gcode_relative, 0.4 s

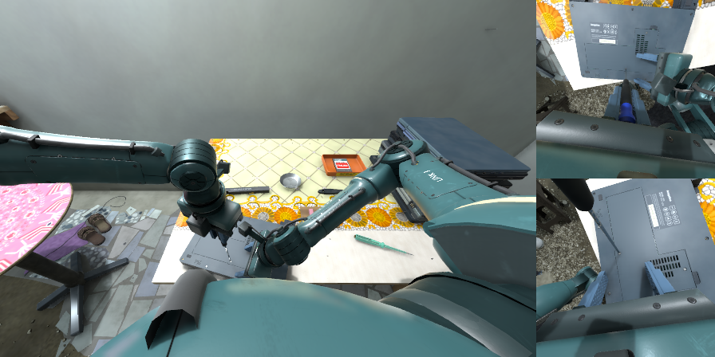R 316 -34 39, 33 47 -82, 82 -57 1, 66. L 333 6 190, 1 1 -100, -70 -71 -1, 17. Base. Head -20 45. Camera 105 -28 573, 67 -24 -71, -34 -94 0

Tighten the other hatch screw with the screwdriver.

T2 G91 G1 X-0.7 Y-3.0 Z0.1 A-0.3 B-0.1 C50.4 S0.0
